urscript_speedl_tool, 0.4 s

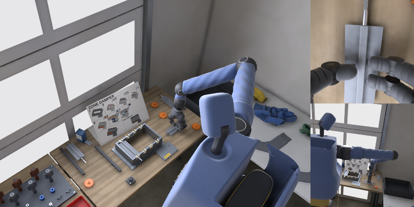R 244 1714 1422, 0 100 0, 70 0 -71, 14, tips 0 -19 159, 15 18 160, -15 18 160. Base. Camera 1736, 4 72 69, 100 -5 0

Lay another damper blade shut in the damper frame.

speedl(in_tool([0.001, 0.001, 0.003, 0.00, 0.00, 0.00]), a=5)
rq_move(252)
set_thumb([0.000, 0.011, 0.001])
set_index([0.000, -0.014, 0.000])
set_middle([0.000, -0.015, 0.000])
set_base([0.000, 0.000, 0.000])
